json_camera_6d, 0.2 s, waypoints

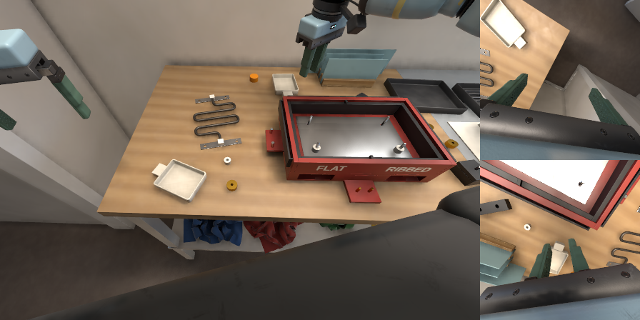R 185 -242 514, 0 57 82, -80 49 -34, 31. L -336 -76 333, -1 57 82, -97 19 -14, 110. Base. Head -14 55. Camera 422, 0 -57 -82
{"right": {"position": [0.185, -0.242, 0.514], "rotation": [0.596, 0.663, -0.453, -0.803, 0.490, -0.340], "gripper": 0.031}, "left": {"position": [-0.336, -0.076, 0.333], "rotation": [0.237, 0.798, -0.555, -0.971, 0.190, -0.141], "gripper": 0.110}, "base": [0.000, 0.000, 0.000], "head": [-0.237, 0.962]}

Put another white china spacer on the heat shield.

{"right": {"position": [0.209, -0.247, 0.529], "rotation": [0.686, 0.601, -0.410, -0.728, 0.564, -0.391], "gripper": 0.033}, "left": {"position": [-0.336, -0.076, 0.333], "rotation": [0.237, 0.798, -0.555, -0.971, 0.190, -0.141], "gripper": 0.110}, "base": [0.000, 0.000, 0.000], "head": [-0.237, 0.961]}
